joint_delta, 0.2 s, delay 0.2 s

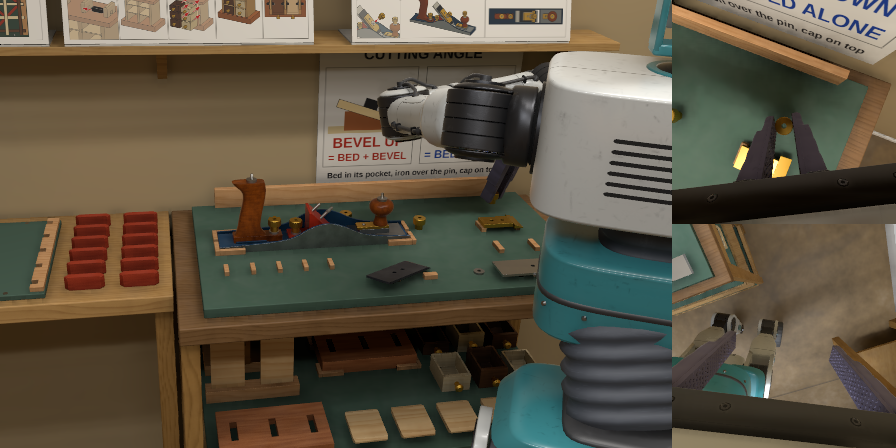R joints 122 55 -80 130 -51 104 -98, 269 -200 302, 0 0 -100, 0 -100 0, 128. L joints 71 31 -73 85 54 -101 105, 564 238 62, 18 29 -94, 84 -54 0, 23. Torso joints 361. Base. Camera -977 162 682, 88 23 -42, 27 -96 4

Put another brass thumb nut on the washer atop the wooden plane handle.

R500500500500500500500500 L502508504511504493500477 B500500500
